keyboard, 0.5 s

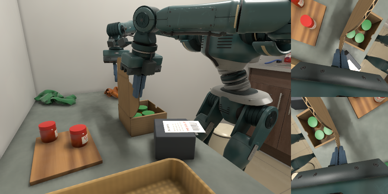R -123 142 742, 3 97 -26, -99 -2 -17, 2. L -26 142 512, -16 97 20, 81 2 59, 2. Base. Camera 313, 0 29 96, 100 1 0

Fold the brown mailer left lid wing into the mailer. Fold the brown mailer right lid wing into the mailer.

R> d18 s1 e20 x2 L> d12 r1 w14 q20 x2
